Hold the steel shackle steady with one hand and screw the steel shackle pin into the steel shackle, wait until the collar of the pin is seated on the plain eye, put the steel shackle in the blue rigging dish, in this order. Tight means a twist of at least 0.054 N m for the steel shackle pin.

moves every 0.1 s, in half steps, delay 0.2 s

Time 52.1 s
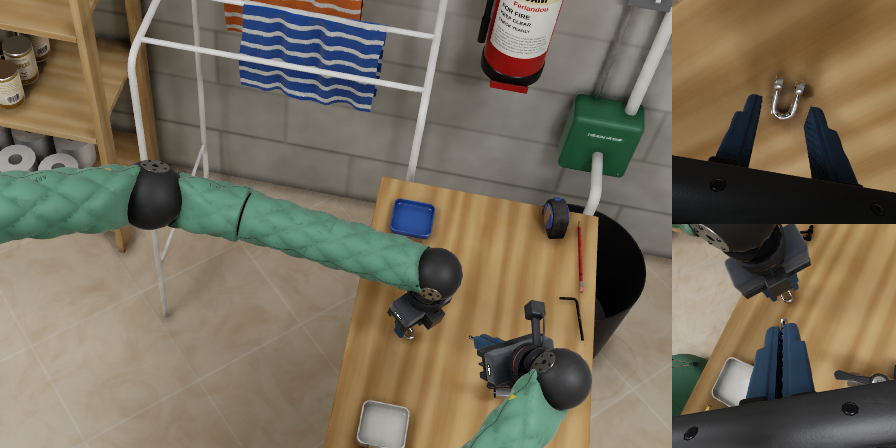C554 R579853452465567566592510539002e509859335 L557902485491599511580500559036e437835507

L497512503
L498508501
L498504499
L496500499
hold
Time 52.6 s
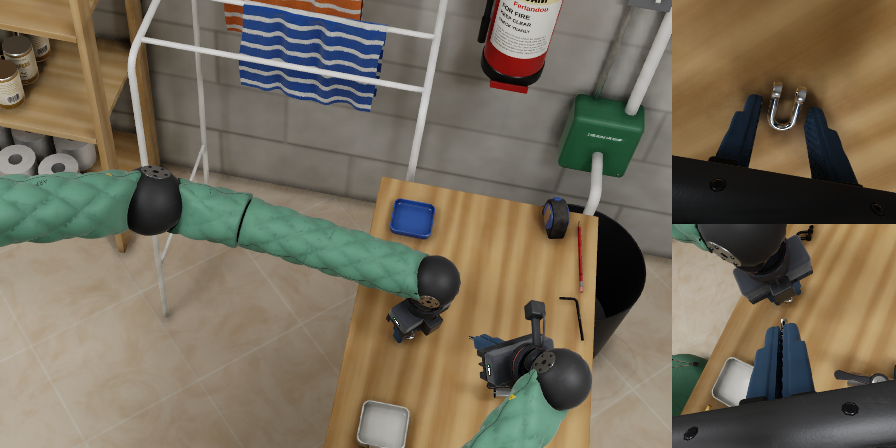C554 R579853452465567566592510539002e509859335 L557907486491599512581500559036e437837506

hold
hold
L496498501499500498464
hold
hold
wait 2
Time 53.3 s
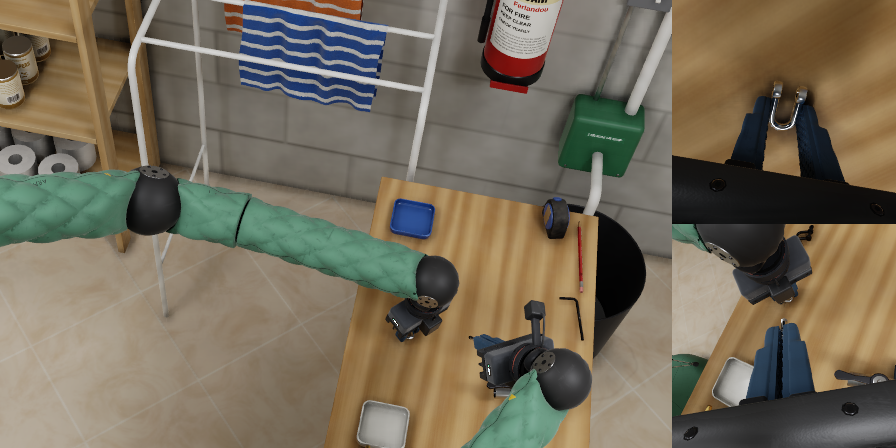C554 R579853452465567566592510539002e509859335 L557907485492599512581499559023e437838506

hold
L498486501
L498470501500502500500
L496446499501510496500
L494434500501518489500e497478524
L494440502500526485500e489478532
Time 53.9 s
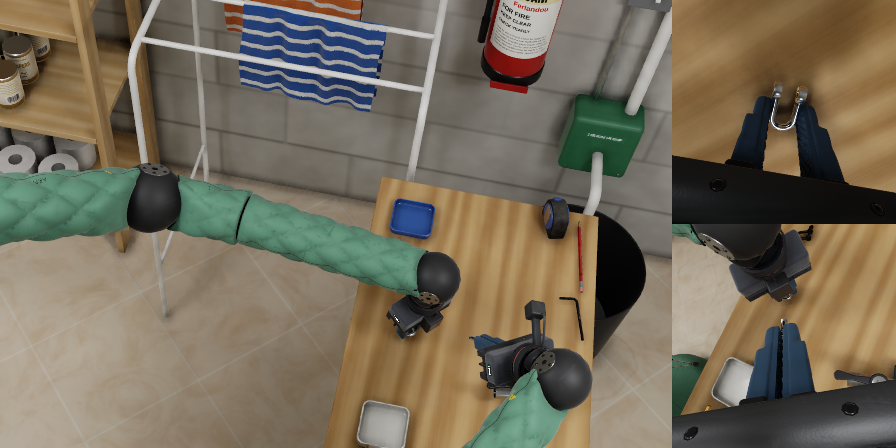C554 R579853452465567566592511539002e509859335 L557903485493599512582499558023e437837507

R496494501 L493456504501530483500e484490530
L495468504501530481500
L496474501501530481500
R495498506 L494478502501532481500
R489498512501498498500 L492480502501532481500
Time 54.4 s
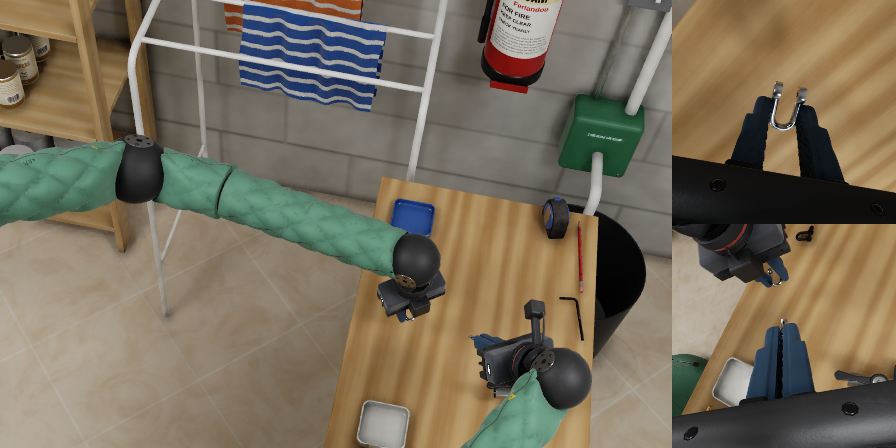C554 R579853452465567566592510539002e509859335 L556891486509599513592486538023e430833519

R478496525502498493500 L493480504501532481500
R473496535502496491500 L495480504503532480500
R469498542502496491500 L494480502501530481500
R468498547502496491500 L494480502501530481500
R467498545503496489500e495508541 L495480504501532481500
